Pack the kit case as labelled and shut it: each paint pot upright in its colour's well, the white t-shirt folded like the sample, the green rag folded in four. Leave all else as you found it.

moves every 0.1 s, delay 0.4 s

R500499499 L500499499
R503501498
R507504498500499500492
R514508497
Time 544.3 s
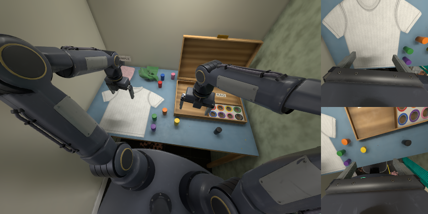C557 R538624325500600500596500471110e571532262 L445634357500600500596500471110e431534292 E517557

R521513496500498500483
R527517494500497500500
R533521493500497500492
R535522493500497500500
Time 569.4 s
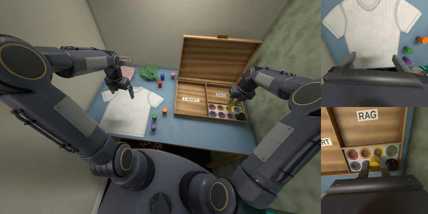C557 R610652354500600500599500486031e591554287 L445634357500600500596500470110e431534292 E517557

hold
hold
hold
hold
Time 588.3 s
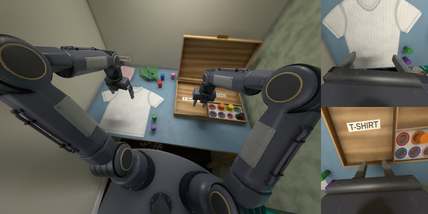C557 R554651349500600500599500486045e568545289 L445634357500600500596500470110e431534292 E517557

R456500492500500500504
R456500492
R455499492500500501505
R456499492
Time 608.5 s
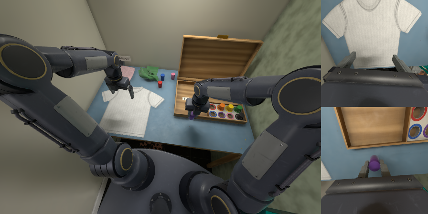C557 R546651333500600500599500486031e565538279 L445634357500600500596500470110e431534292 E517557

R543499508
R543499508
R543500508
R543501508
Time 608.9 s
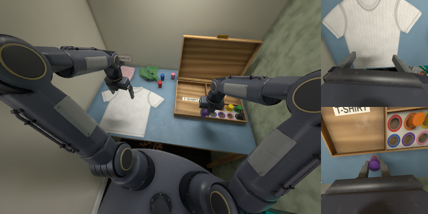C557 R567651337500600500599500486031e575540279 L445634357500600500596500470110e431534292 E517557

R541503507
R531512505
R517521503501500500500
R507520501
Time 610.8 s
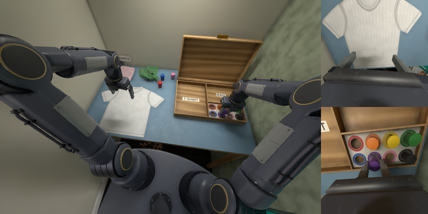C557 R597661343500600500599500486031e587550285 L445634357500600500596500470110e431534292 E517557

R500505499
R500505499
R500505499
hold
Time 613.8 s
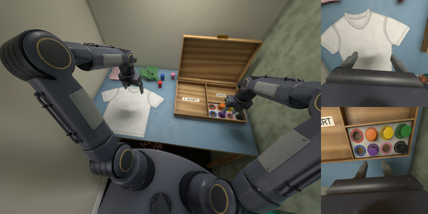C557 R597649333500600500599500486046e586541271 L461640374503600506593499464085e437540309 E517557

R501497457 L529510529504503499500
R501497457499500500504 L530510529504504499493
R501498457 L529509529504504498500
R501498457 L530509529504503498495
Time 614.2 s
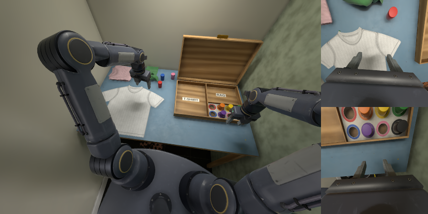C557 R598649315500600500599500486053e586536257 L474644386505599510591499459068e443547321 E517557

R500498461 L527508526504503499500
R500498467500500500503 L522507522503503499500
R500498477 L515505515502502499500
R500499485 L510503509
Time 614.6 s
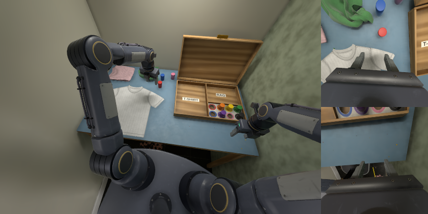C557 R598648297500600500599500486057e584532242 L487649399508599515589500455054e451555330 E517557

R500499492 L505500504501500499500
L501499501501500499497
hold
hold
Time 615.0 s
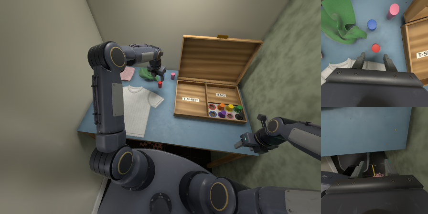C557 R598647285500600500599500486060e582532233 L496652408509598518587500452054e457561336 E517557

hold
hold
hold
hold
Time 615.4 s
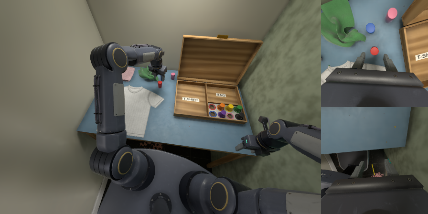C557 R598647284500600500599500486060e582532233 L497652409510598518587500451052e456561336 E517557

hold
R499500499 L499499498
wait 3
L500501500
L500505500
L500510500
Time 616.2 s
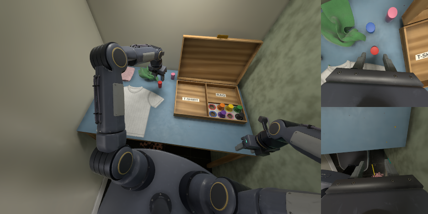C557 R598647284500600500599500486060e582532233 L497652408510598518587500451051e456561335 E517557

L501515501
L502519502
L501521502
L501520501
L501517501
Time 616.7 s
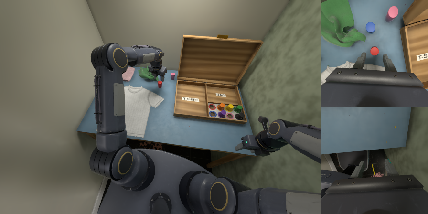C557 R598647284500600500599500486060e582532233 L497654409510598518587500452051e457562336 E517557

L501512500
L500507500
hold
hold
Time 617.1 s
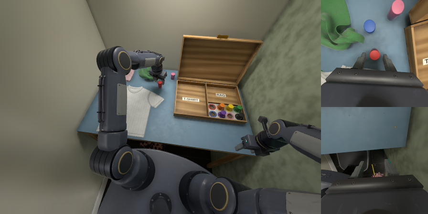C557 R598647284500600500599500486060e582532233 L498664410510598518587500451051e459568340 E517557

hold
L500499499500500500496
hold
hold
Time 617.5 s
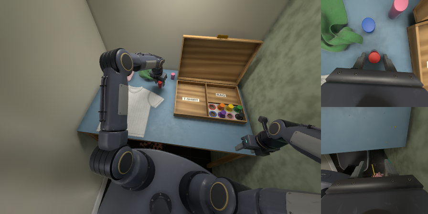C557 R598647284500600500599500486060e582532233 L498667410510598518587500452051e459569341 E517557

hold
L499500500500500500496
hold
L499499499500500500496
hold
L500499499500500500496
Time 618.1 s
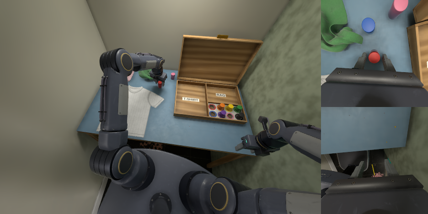C557 R598647284500600500599500486060e582532233 L498667410510598518587500452047e459569341 E517557

hold
L500499499500500500496
hold
L499499499500500500496
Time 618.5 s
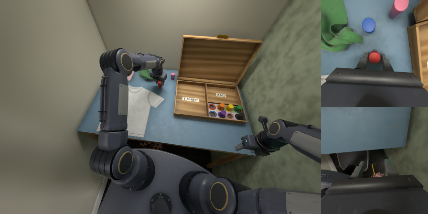C557 R598647284500600500599500486060e582532233 L498667410510598518587500452039e459569341 E517557

hold
hold
L500499500
hold
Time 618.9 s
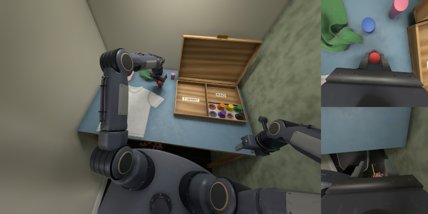C557 R598647284500600500599500486060e582532233 L498667410510598518587500451031e459569341 E517557

hold
hold
L499495499
L499488499
L500478499
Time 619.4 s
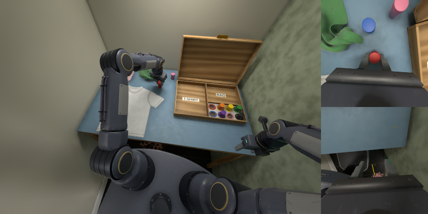C557 R598647284500600500599500486060e582532233 L498667410510598518587500451031e459569341 E517557

L501470499
L506465496500501500500
L514464491
L524477485500502500500
L533491480501504500500
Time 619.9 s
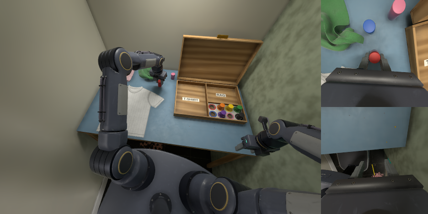C557 R598647284500600500599500486060e582532233 L498662410510598518587500452031e459567339 E517557

L538498477501504500500
L538499476500504499500
L537500477500504499500
L537499477500504500500e517500497
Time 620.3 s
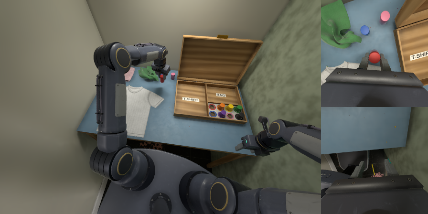C557 R598647284500600500599500486060e582532233 L505649406511598518586500449031e462559334 E517557

L538499477500504500500
L538500477500504499500
L537500477501504499500
L537499477501504499500
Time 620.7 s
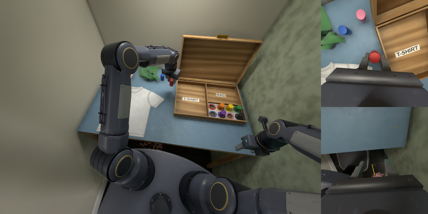C557 R598647284500600500599500486060e582532233 L522649396512598518583500444031e470557332 E517557

L539499476501504500500
L537499478500504500500
R499499500 L538499476500504499500
L538499477500504499500
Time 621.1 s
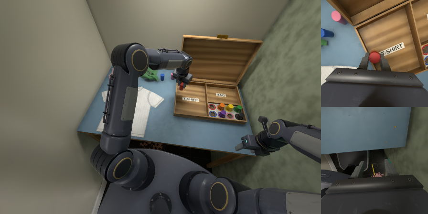C557 R598647284500600500599500486060e582532233 L539649386514597518579500439031e478557329 E517557

L537499477501504499500
L538499477501504499500
L538499477501504500500
L538500476500504500500
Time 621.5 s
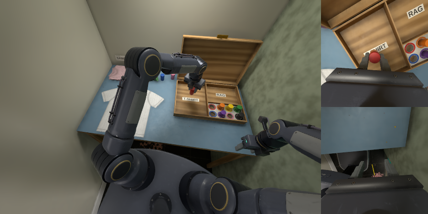C557 R598647284500600500599500486060e582532233 L555649376515597517576500435031e489559326 E517557

L537501477500504499500
L534504479500504499500
L523514485
L513522491501502500500
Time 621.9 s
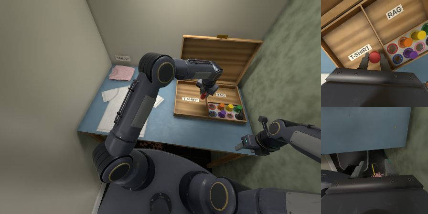C557 R598647284500600500599500486060e582532233 L572649367516597517572501430031e500563322 E517557

L504520497501501499500
L500513499
hold
L498501500
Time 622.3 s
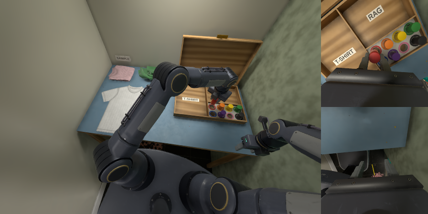C557 R598647284500600500599500486060e581532233 L584654359517597516569500427031e508569320 E517557

hold
L499499499
L499499499
L499501499
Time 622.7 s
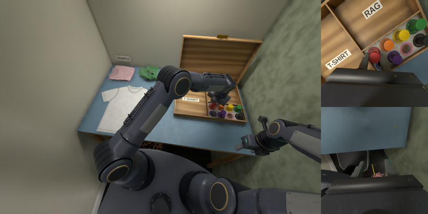C557 R598647284500600500599500486060e581532233 L585659359518597517568500427031e509570320 E517557

L498504500
L498505500
L498505500
L498504499
L498505499
L499505499
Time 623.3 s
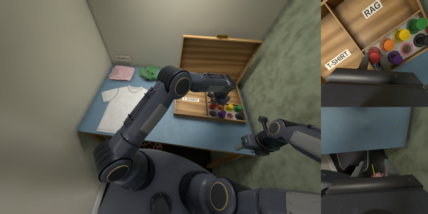C557 R598647284500600500599500486060e581532233 L585661359518597517568500427031e509571320 E517557

L499505500
L499504500
L499504500
L499504499
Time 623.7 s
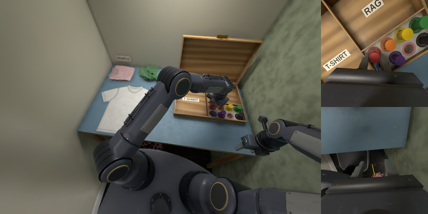C557 R598647284500600500599500486060e581532233 L585663359518597517568500427031e509572321 E517557

hold
L499499499
hold
hold
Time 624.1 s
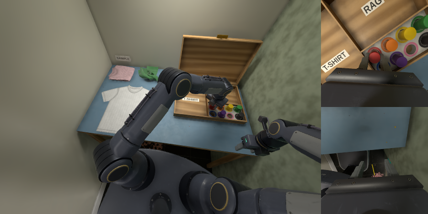C557 R598647284500600500599500486060e581532233 L585665359518597517568500427031e510573321 E517557

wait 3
L499499499500500500510
L499499499500500500506
hold
hold
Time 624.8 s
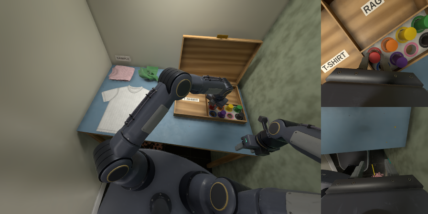C557 R598647284500600500599500486060e581532233 L585665359518597517568500427031e510573321 E517557

hold
L498499500
hold
hold
hold
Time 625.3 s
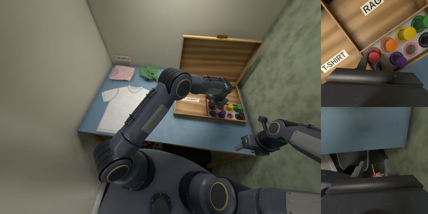C557 R598647284500600500599500486060e581532233 L585665359518597517568500427037e510573321 E517557

hold
L498494499
L498488499
L497478499
L494471499
L484471505500498500500
L473477512500497500503
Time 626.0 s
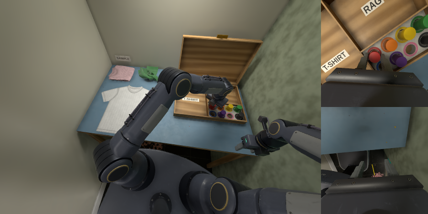C557 R598647284500600500599500486060e581532233 L585663359518597517568500427037e509572320 E517557

L466487519500496500500
L462494523500496500504
L460498524500495500500
L460498524500495500500
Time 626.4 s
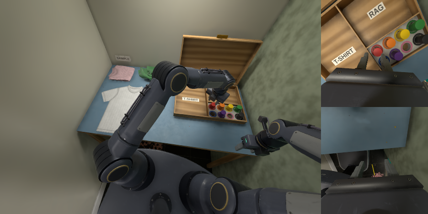C557 R598647284500600500599500486060e581532233 L578652361517597517570500428037e503564320 E517557

L461498523501496500500
L461499523501496500503
L460499523500495500500
L461499523500495500500
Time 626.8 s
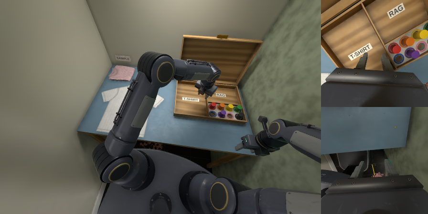C557 R598647284500600500599500486060e582532233 L564650370517597518574500433041e495560323 E517557

L460498524501495499500
L461498523501496499503
L461498523500496500500
L461499523500495500500
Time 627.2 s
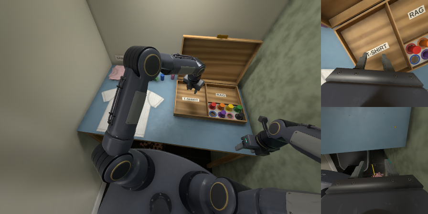C557 R598647284500600500599500486060e582532233 L548650380515597520578500438044e485557326 E517557

L461499523501495500500
L460499523501495500503
L461498523500495500500
L463499525500496500500
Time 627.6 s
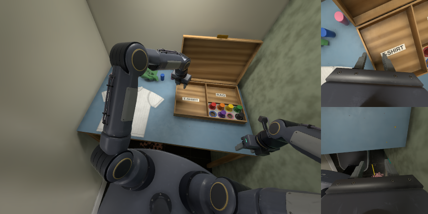C557 R598647284500600500599500486060e582532233 L529650392515597522583500444047e473556329 E517557

L467501530501497500500
L473503534501498500500
L480505538500498500500
L485508540
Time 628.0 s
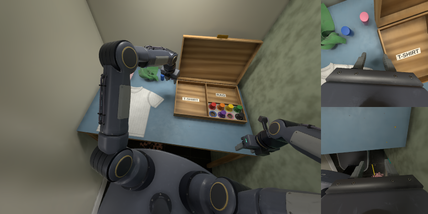C557 R598647284500600500599500486060e582532233 L515649401513596523586500449050e466556331 E517557

L490515538
L493522534
L497528523
L500528512
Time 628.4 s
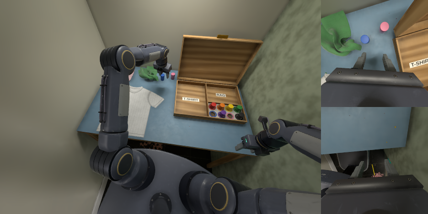C557 R598647284500600500599500486060e582532233 L504652418513596523588500452050e463567340 E517557

L501522505
L500513502
hold
L500501500
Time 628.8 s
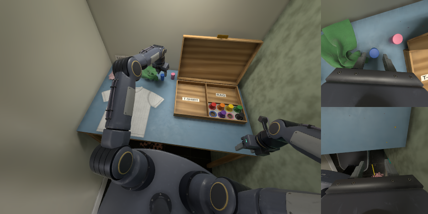C557 R598647284500600500599500486060e582532233 L502663429513596523588500452050e466583346 E517557

L500499499
hold
hold
L499499499500500500496
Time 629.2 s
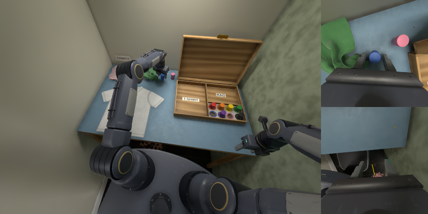C557 R598647284500600500599500486060e582532233 L503667430513596524588500452050e466585347 E517557

hold
hold
L500499499500500500496
hold
L500499499500500500496
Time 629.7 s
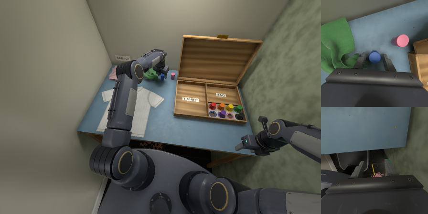C557 R598647284500600500599500486060e582532233 L503667430513596524588500452046e466585347 E517557

hold
L499499499501500500496
hold
L499499499500500500496
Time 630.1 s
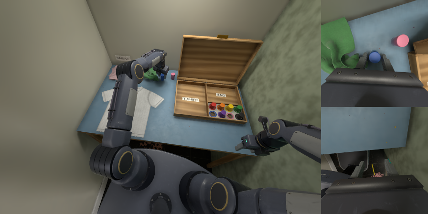C557 R598647284500600500599500486060e582532233 L503667430513596524588500452038e467585347 E517557

hold
L500500499500500499496
hold
hold
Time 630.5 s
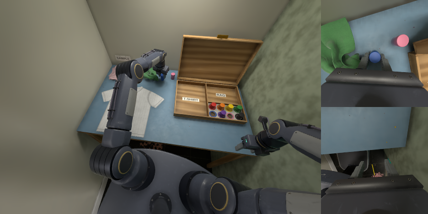C557 R598647284500600500599500486060e582532233 L502667430512596524588501452031e466585347 E517557

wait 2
L500495498
L499489497
L498477496
L498469493
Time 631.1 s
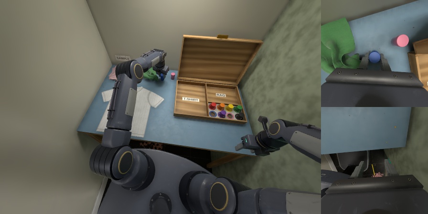C557 R598647284500600500599500486060e582532233 L503667430513596524588500452031e466585347 E517557

L502464488500501500500
L508464482
L518476475500503500500e500476488
L526490470500504500500e503481489
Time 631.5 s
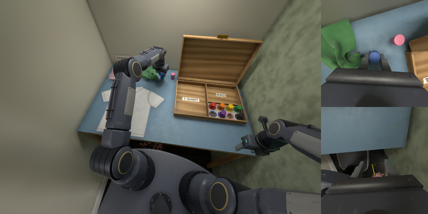C557 R598647284500600500599500486060e582532233 L502659428513596524588500452031e465579345 E517557

L532498467500504500500
L532499467500504500500
L532499466500505500500
L531499467500505500500
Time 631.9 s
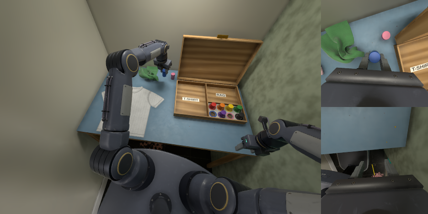C557 R598647284500600500599500486060e582532233 L509649418514596524586500448031e465568339 E517557

L531500467500504500500
L532499467500504500500
L531498467500504500500
L532499466499505499500
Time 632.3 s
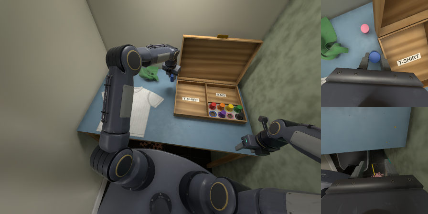C557 R598647284500600500599500486060e582532233 L523649405515596523582500443031e469561334 E517557

L532499467499505499500
L531499468500504500500
L531500467500504500500
L531500467500504500500
